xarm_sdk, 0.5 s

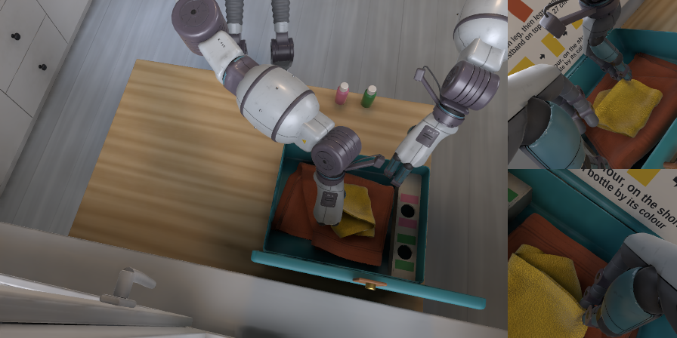R 914 192 850, -29 6 -96, 93 -20 -29, 0, tips 20 50 154, 31 63 155, 8 58 153. L 834 365 941, 1 0 -100, -80 60 -1, 43, tips 21 -26 153, 30 -90 154, 6 -90 154. Camera 1217 38 1873, -37 -4 -93, 0 100 -4
right.set_servo_cartesian([913.7, 191.7, 850.4, -162.9, 0.1, 77.9])
right.set_gripper_position(0)
right.move_thumb(20.2, 49.5, 153.5)
right.move_index(31.3, 63.3, 155.2)
right.move_middle(7.8, 57.7, 153.1)
left.set_servo_cartesian([834.3, 364.6, 941.0, -179.6, 0.3, -126.8])
left.set_gripper_position(310)
left.move_thumb(20.9, -26.0, 153.0)
left.move_index(30.0, -89.6, 154.1)
left.move_middle(5.9, -90.1, 154.3)

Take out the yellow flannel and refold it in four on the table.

right.set_servo_cartesian([908.6, 193.4, 867.5, -165.3, 0.1, 77.7])
right.move_thumb(25.9, 86.2, 136.4)
right.move_index(27.8, 38.2, 143.4)
right.move_middle(7.1, 49.2, 148.3)
left.set_servo_cartesian([834.3, 364.7, 940.9, -179.6, 0.4, -126.8])
left.set_gripper_position(313)
left.move_thumb(21.1, -26.0, 153.1)
left.move_index(30.0, -89.7, 154.1)
left.move_middle(5.9, -89.5, 154.3)
